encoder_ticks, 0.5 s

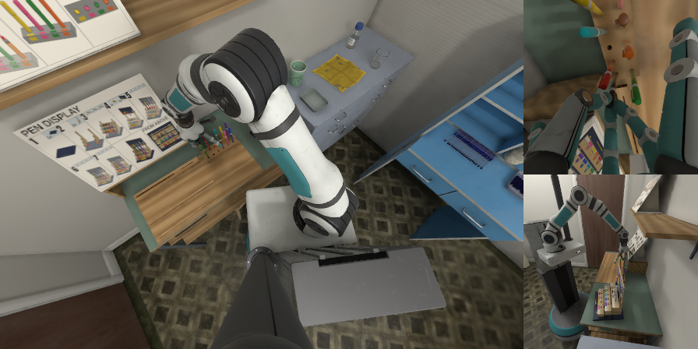R joints -47 37 97 -2 39 -93, 469 431 1008, 10 7 -99, -79 62 -4, 5, tips 0 -11 146, 106 -34 135, 6 8 146, -6 8 147, -106 -34 135. Torso joints 786. Base. Camera -2 183 1705, 36 -4 -93, -11 -99 0
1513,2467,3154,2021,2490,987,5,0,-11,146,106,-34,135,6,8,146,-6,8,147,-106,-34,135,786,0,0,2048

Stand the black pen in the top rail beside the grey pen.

1513,2449,3156,2022,2505,986,0,0,-4,142,100,-32,140,3,4,143,-3,4,143,-100,-32,140,786,0,0,2048
